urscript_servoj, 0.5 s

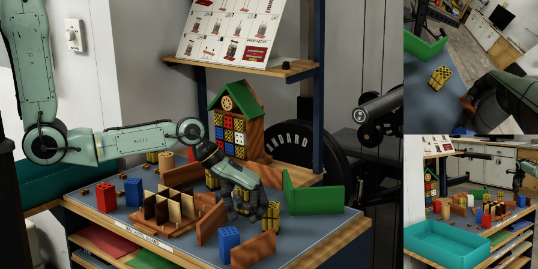R joints 31 -8 101 -16 -60 25, 443 -259 825, -2 -1 -100, 60 -80 0, 29, tips 19 32 148, 31 81 150, 8 80 150, -14 48 80. Torso joints 767. Base. Camera -470 -1147 1473, 63 71 -32, 73 -68 -6
servoj([0.5483, -0.1353, 1.7636, -0.2775, -1.0392, 0.4356])
rq_move(190)
set_thumb([0.019, 0.032, 0.148])
set_index([0.031, 0.081, 0.150])
set_middle([0.008, 0.080, 0.150])
set_ring([-0.014, 0.048, 0.080])
set_torso([0.767])
set_base([0.000, 0.000, 0.0000])

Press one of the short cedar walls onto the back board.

servoj([0.5416, -0.0260, 1.6283, -0.5582, -1.2637, 1.0688])
rq_move(189)
set_thumb([0.020, 0.031, 0.149])
set_ring([-0.014, 0.049, 0.079])
set_base([0.000, 0.000, 0.0003])
